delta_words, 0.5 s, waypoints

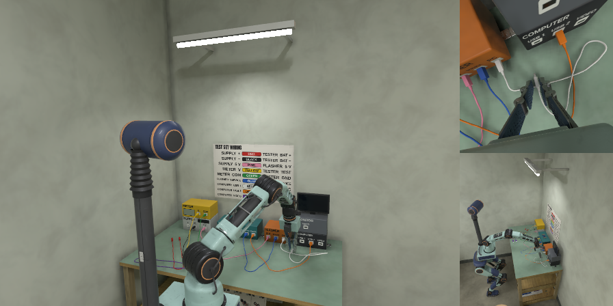R 309 732 1421, 12 97 22, 87 0 -50, 18. Base. Camera 1510, 0 15 99, 100 3 0

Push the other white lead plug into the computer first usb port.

R down 10 tipaway 0 close 18 B500500500
